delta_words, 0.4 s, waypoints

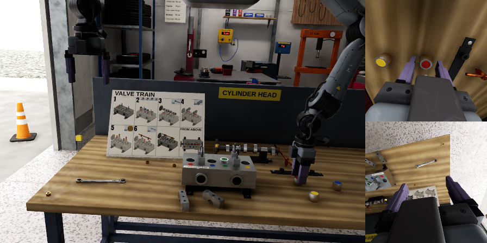R -278 126 838, 0 100 0, -100 0 4, 94. L 445 462 913, 0 100 0, 4 0 100, 51. Base. Camera 495, 1 28 96, 100 -4 0

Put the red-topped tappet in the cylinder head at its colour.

L right 0 close 40 B500500500
